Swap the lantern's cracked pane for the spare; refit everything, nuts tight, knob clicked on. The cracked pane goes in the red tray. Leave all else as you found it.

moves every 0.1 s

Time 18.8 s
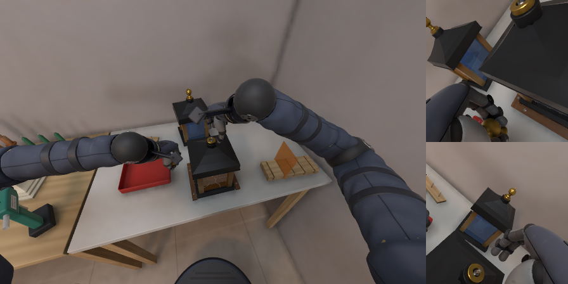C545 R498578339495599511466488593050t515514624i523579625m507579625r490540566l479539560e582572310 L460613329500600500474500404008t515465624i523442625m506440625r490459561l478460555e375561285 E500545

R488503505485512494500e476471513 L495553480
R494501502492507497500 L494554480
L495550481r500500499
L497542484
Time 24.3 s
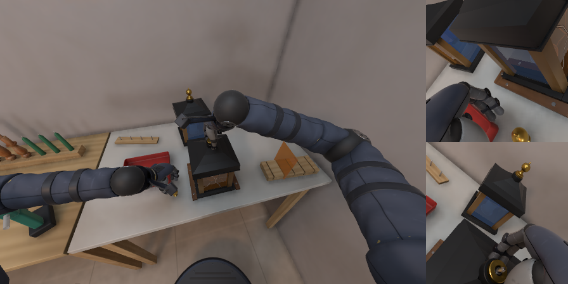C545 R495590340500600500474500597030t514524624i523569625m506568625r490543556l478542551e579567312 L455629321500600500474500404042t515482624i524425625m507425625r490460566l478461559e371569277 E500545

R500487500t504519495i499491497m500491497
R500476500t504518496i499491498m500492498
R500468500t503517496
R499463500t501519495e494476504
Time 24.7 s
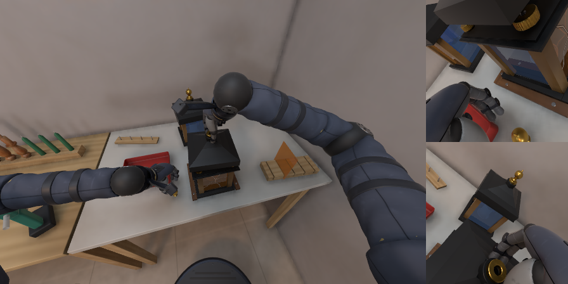C545 R495580340500600500474500597030t517523625i523569626m506568626r490543556l478542551e577563313 L455629320500600500474500404042t515482624i524425625m507425625r490460566l478461559e370569277 E500545

R499462500t501518495e497465503
R500463500t500516496m500493497e501461500
R501464499e501462498
R501475499t500517495m500492497e502472497
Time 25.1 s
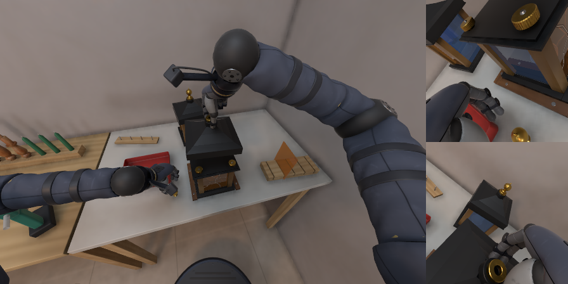C545 R495565339500600500474500597030t517523624i523570626m506568625r490543556l478542551e577548313 L455629320500600500473500404042t515482624i524425625m507425625r490460566l478461559e371569277 E500545

Rt500519495i499489497
Rt500520495m500491497
Rt501523493i499487496m500490496
hold
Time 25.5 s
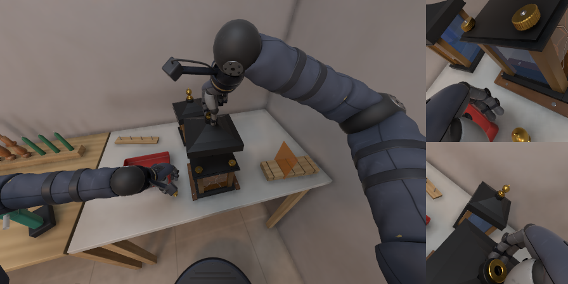C545 R495564340500600500474500597030t516523624i524569625m507568625r490543556l478542551e578545313 L455629320500600500474500404042t515482624i524425625m507425625r490460566l478461559e371569277 E500545

Ri498488497
R503497503t502524493m499489496 L500494499
R512494513500502500500 L500481500
R522490523500504500500 L501470500500503500500t500499500i500501500m499501500
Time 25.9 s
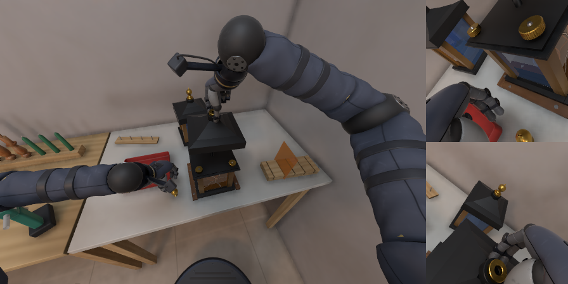C545 R499562343500600500476500597030t516524624i523569625m506568625r490543556l478542551e579545313 L456624321500600500473500404042t515482624i524425625m507425625r490460566l478461559e371567277 E500545

R530487532500505500500t501523494m500490497 L504467499500510500500t501488498i499505500m499505499r500500499
R535485537500505500500 L506468499500520500500t500498500i500501500m500501500r499500500
R538485538500505500500t501522494i499488497 L508470500500529501500t501491499i499504500m500504499r500500499e494479493
R539486537501506500500t501519495i499489497m500491497 L510471501500535500500t502475492i499513497m500513496r500499498l500500498
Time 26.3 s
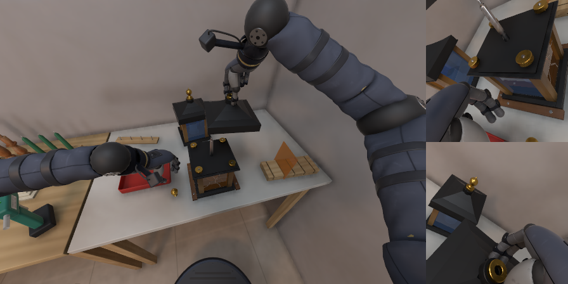C545 R514557359500600499483501599030t515524624i524569625m506568626r490543556l478542551e585544310 L458610320499600500443500418030t515474623i523429625m506429624r490460565l478461559e368560274 E500545

R540489535501506500500t501517495i499490497m500492497 L512472501499538500500t500499500i500501500m500501500r500500501l501500500
R542492533500506500500t501516496i499491498 L512474500499539500500t499509502m500497502r500500501
R545494532500506500500t501515496m500493497 L512478500500539499500l500500501
R546496530501506500500t501520495i498490498m500491497 L512482500500538499500i500498501l500500501
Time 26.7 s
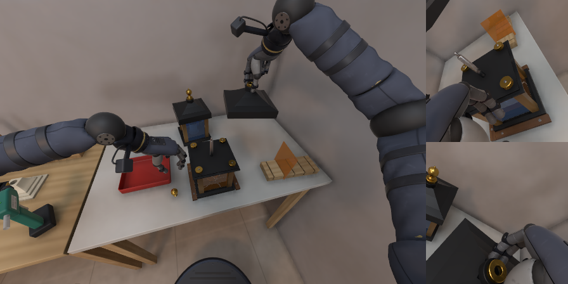C545 R532554373500600499492501600030t515523624i524569625m507568625r490543556l478542551e591544307 L463600321500600500408500461032t515476624i524429625m506429625r490460566l479461559e369555276 E500545

R547498528501507500500t501522494i498489497m499490497e514499492 L511486500500538500500
R547501527501507500500i498488497e512499493 L511489500500538500500
R545505525500506500500e510502494 L512492500499539500500
R541513522500505499500t502521494i499489497e509506495 L512495500499539500500
